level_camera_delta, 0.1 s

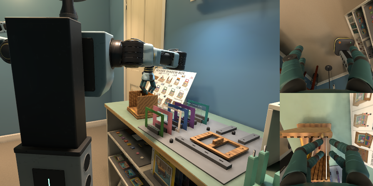R 57 250 1182, -1 100 4, 92 -1 39, 14, tips 19 -15 131, 19 15 131, -19 15 131, -19 -14 131. L -662 70 1077, 0 100 0, 100 0 -8, 112, tips 19 66 131, 19 -66 131, -19 -66 131, -19 66 131. Base. Camera 1203, 0 21 98, 100 -2 0

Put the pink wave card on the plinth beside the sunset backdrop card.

R499490500500500500499t500500500i500500500m500500500r500499500 L500500500500500500500 B500500500
